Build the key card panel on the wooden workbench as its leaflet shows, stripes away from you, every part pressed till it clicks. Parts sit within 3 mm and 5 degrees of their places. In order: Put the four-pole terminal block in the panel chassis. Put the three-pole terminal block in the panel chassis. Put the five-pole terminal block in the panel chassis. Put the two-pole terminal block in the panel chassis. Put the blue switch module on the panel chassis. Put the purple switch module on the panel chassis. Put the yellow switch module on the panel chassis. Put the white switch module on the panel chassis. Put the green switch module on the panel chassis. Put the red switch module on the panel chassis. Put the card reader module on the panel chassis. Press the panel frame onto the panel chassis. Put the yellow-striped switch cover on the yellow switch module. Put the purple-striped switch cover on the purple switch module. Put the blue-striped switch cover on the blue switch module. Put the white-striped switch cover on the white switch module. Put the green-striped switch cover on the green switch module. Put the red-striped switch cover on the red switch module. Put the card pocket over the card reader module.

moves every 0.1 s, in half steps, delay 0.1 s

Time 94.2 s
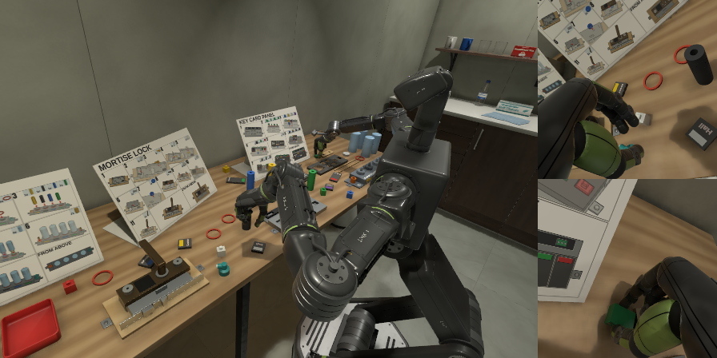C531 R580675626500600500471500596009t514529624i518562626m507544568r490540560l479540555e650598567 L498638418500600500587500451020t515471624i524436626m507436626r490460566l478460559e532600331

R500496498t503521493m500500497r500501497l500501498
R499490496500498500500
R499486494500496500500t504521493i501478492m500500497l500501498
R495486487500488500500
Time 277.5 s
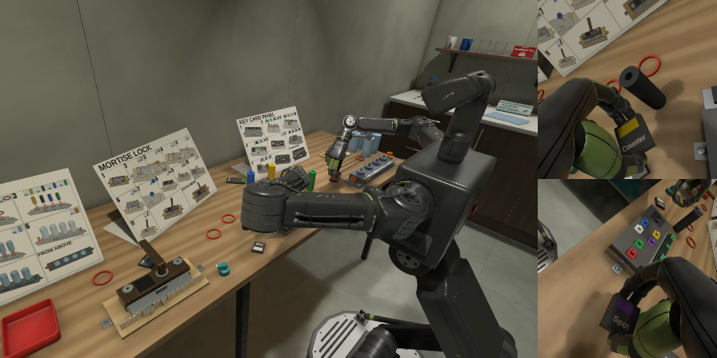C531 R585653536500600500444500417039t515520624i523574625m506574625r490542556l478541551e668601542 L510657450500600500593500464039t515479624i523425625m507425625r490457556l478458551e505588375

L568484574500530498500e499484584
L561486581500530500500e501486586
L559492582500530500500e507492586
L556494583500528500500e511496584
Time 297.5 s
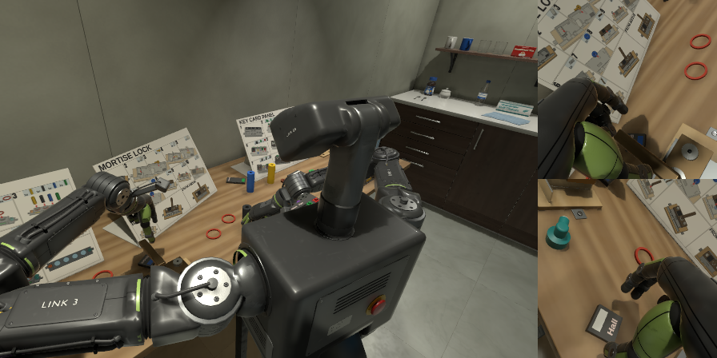C531 R504663433500600500402500518061t515509624i524585626m506585625r490540566l478539560e599601455 L427639402525597503518498402044t516493625i515411626m507456574r490460566l479461559e409595302

R502498500 L429566533504538471500t499499500i499505500m499500500r500500501l500500501
L435564530503536473500i500504500r500500501l500500501
L444562528502532477500m500500501
L458558523500528480500t500494500i500503500m501500500r500500499l500500499
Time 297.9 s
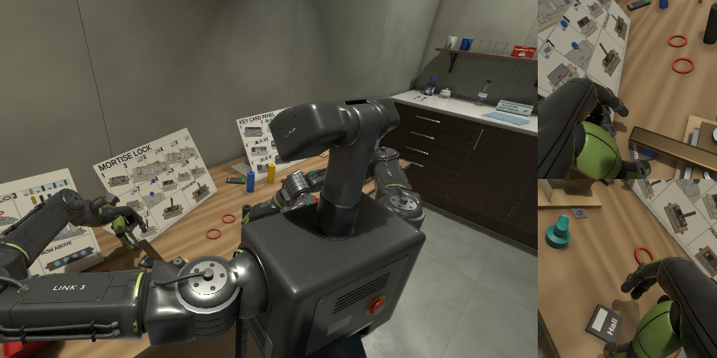C531 R504663433500600500402500518061t515509624i524585626m506585625r490540566l478539560e599601455 L413654408546589494490499401040t515491625i515415626m506456574r490460566l479461560e407600319

L495548513500518488500t501501500i500499500r500500499
L529536504t501494500i500507500m500500499
L545518499t500503500i500499500m499500500
L542504498500500500500r500500501l500500501
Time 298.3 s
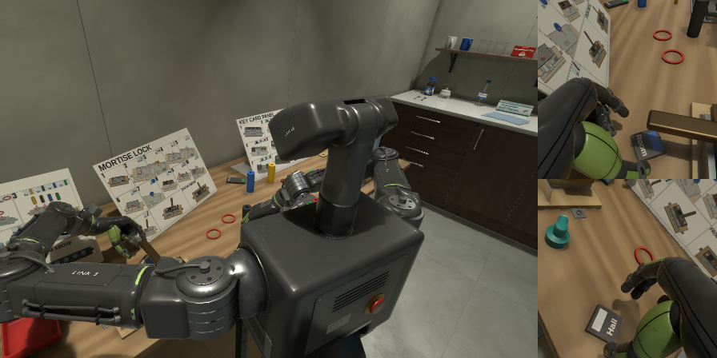C531 R504663433500600500402500518061t515509624i524585626m506585625r490540566l478539560e599601455 L413664411552585489479500402035t515487625i515418626m506456574r490460565l479461559e407605325

L527498501m500500501
hold
hold
hold
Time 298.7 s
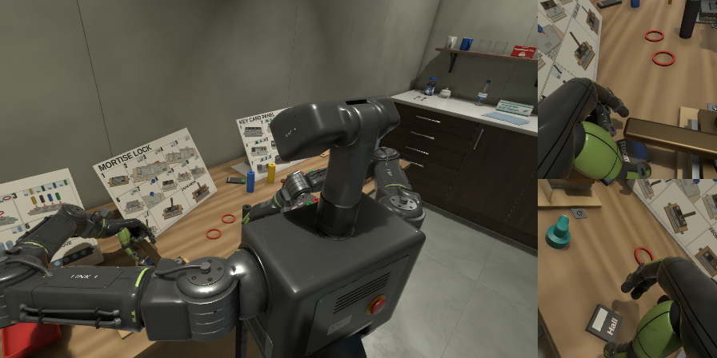C531 R504663433500600500402500518061t515509624i524585626m506585625r490540566l478539560e599601455 L418664411552585488478500402040t515491625i515415626m506456574r490460566l478461560e407605325

hold
hold
R502500500
hold
hold
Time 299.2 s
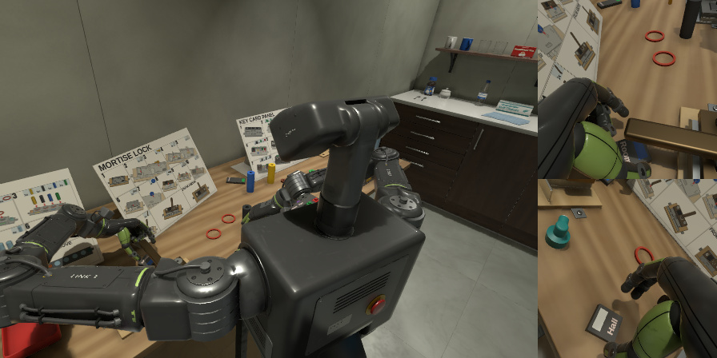C531 R504663433500600500402500518061t515509624i524585626m506585625r490540566l478539560e599602455 L418664411552585488478500402040t515491625i515415626m506456574r490460566l478461560e407605325

hold
R500510502 L502510502500500502500
R500524502 L503524504
R502532502500502500500 L503534504
R502536502t500504500i500496500m500496500 L501536504500502500500t500497500i500503500
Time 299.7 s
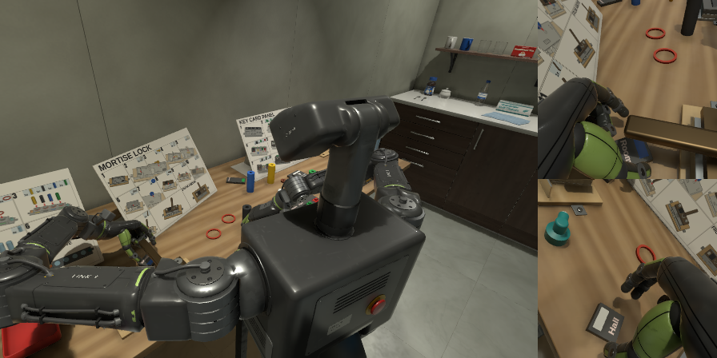C531 R503667434500600500402500519061t515509624i524585626m506585625r490540566l478539560e599604455 L418668411552585489478500402040t515491625i515415626m506456575r490460566l478461560e407607326

R502534500t500506500i500498500m500497500r500500499 L500534502
R502530500t500504500i500497500m500497500r499500500 L502530500t500500499i500500499
R502522498t500507500i500497500m500497500r500500499e496508501 L504524497t500494499i500506499m500500499r500500499l501500499
R502514498t500499500i500500499m500499500r500500501 L502514498t500499500i500502500m500500499
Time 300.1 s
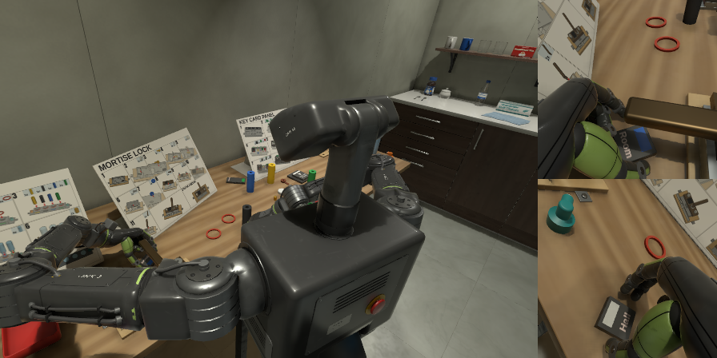C531 R503674434500600500402500519053t515513624i524582626m506582625r490540566l478539560e598608455 L418675412552585488477500403037t515489624i515417625m506456574r490460566l478461560e407611328

Rt500499500i500499500 L502508498t500492500i501508500
Rt500497500 Lt499499500i500499500m500500501
Rt500506500i500494500m500494500 Lt498494500i499505500r500500501
Rt500505500i500494500 Lt498488500i499510500
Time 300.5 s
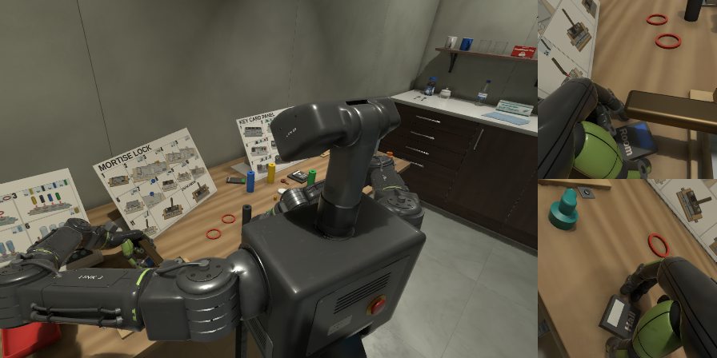C531 R503675434500600500402500519052t515513624i524580625m506580625r490540566l478539560e598608455 L417676412552585488478500403033t517487624i516422625m506456574r490460566l479461559e408611329

Rt500507500i500497500m500497500r500500499l501500499
Rt501514498i499494499m500494499r500500497l501500497 Li499505500
Rt502521495i499490498m500490497 L503508495t498501500
R502502500t502520495i499489498m500490497r500500497l501500497 Lt499494498i501510498m500500499r500499499
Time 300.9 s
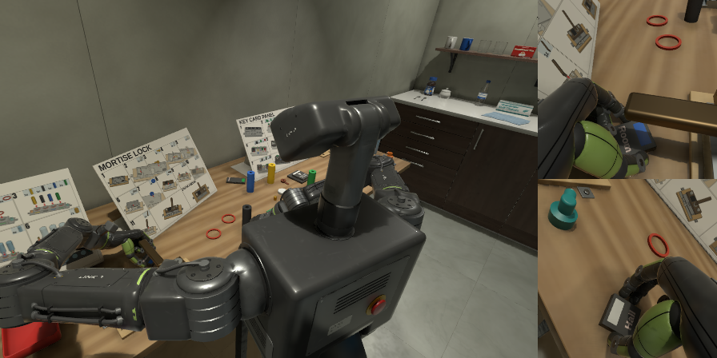C531 R503675434500600500402500519037t515522624i523575625m506575625r490540565l479539558e598608455 L417676412552585489478501403023t517479625i515426626m506456575r490460566l479461559e408611329

Ri499489498m500489497r500500497l500500498 Lt499485497i502518496m500500497r500500497l500500498
Rt501518496r500500497l500500498 Lt500479495i503523494
Rr500500497l500500498 Lt500479495i502520495m500500497r500500497l501500497
Rr500500497l500501498 Lt500478494i502521494m500500497r500500497
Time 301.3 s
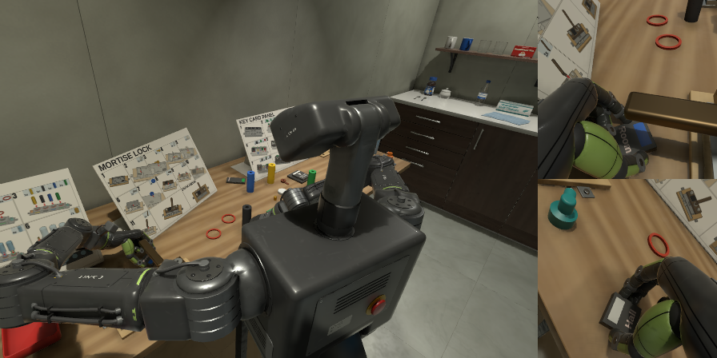C531 R503675434500600500402500519036t516523624i524574625m507574625r490540561l479539555e598608455 L417676412552585489478500403022t517479624i516429625m506456572r490460564l479461557e408611329

Lm500500497r500500497l501500498
Rr500501498l500501498 Lm500500497r500500497l500500498
hold
R502498500 L503504495m500500497r500500497l500500498
R502482500r499501499l500501499 L503488495e498484498
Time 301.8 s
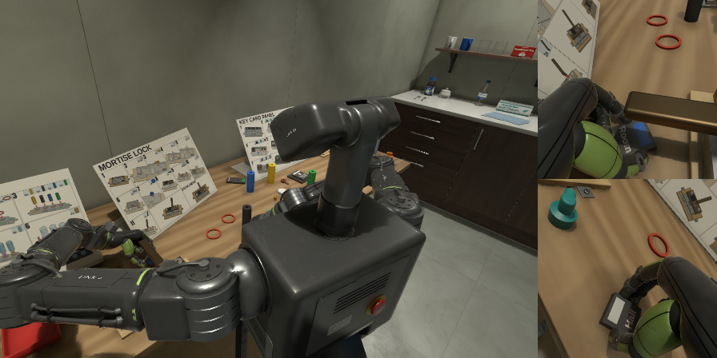C531 R503675434500600500402500519036t515523624i524574625m507574625r491541558l478541552e598608455 L417676412552585489478501403021t517479624i516429625m506456568r491460560l479461554e408611329

R504464501 L501472494t500479495m500500497r500499498l500499498e497480495
R512444508500506500500 L486462480t500482496i502518496m500500497
R522436520500512500500t501519495m499491498r500501499 L468468462t500489498i501512498r499499499l500499499
R543440542500524500500 L450478445t500491498i501509498m500499498r499499499l500499499
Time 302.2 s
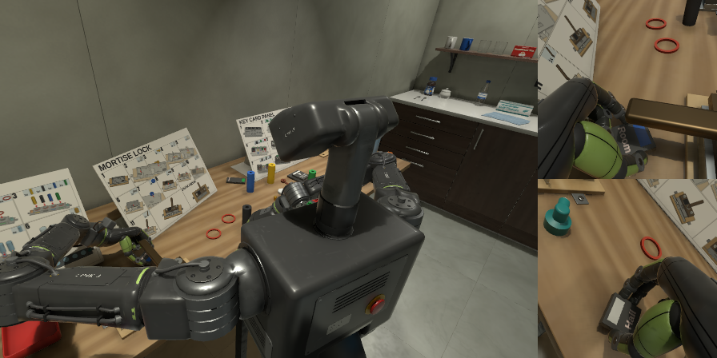C531 R505667436500600500403500522036t515523624i523573625m507573625r490541557l478542551e602602455 L415671409551585488478500403021t516479624i515428625m506456564r491460558l479460552e407607324

R561448561500534500500 L443478438i501510498
R569452568500538500500 L463446459r500499499l500499499
R572454571500540500500e569476468 L489408488500498500500r500498499e499464476
R570456574500540500500 L517398513500490502500t501488498i502512498
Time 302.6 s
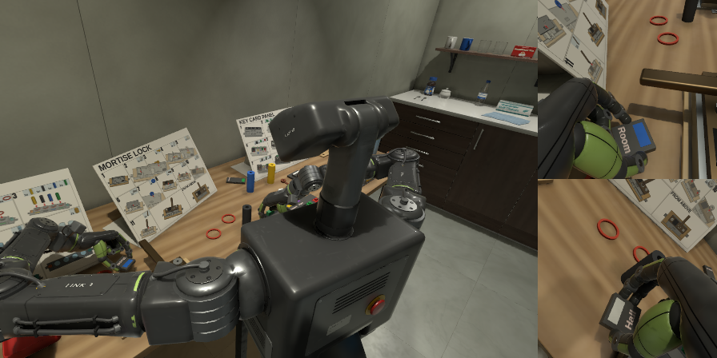C531 R518655449500600500411500546036t515523624i523573625m506573625r490542556l478542551e618598448 L405662399552585489478501402023t516479624i515428625m506455562r490459556l478459551e407603317

R570456574500540500500 L536406527498480500500t500490498i501510498
R572456571500540500500 L556432544498466500500
R569456570500538498500 L571456559500454500500t501489498i501511498
R562460565500536498500 L578472562500450500500
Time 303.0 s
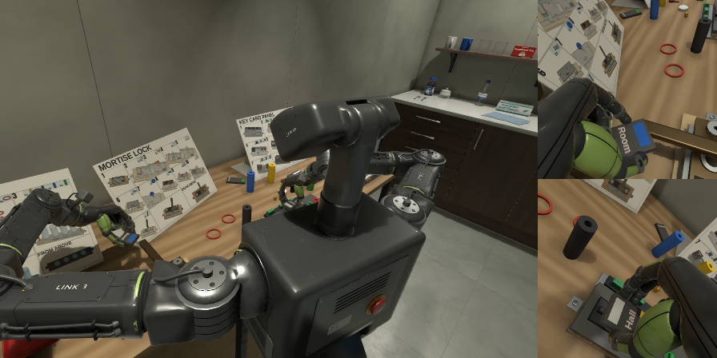C531 R534646465499600500430500571036t515523624i523573625m506573625r490542556l478542551e630596441 L414645407552585498498499400023t516479624i515428625m506455562r490457556l478458551e407598312

R554466556502532500500 L575482560500450500500t501486497i502514497e501470506
R541474543502522500500 L570488555502454500500t501483497i502516497e500466518
R526482525500514498500 L562490547502460498500t501481496i502518496e500468529
R518488517500510498500 L555494542500464498500t502479495i503520494
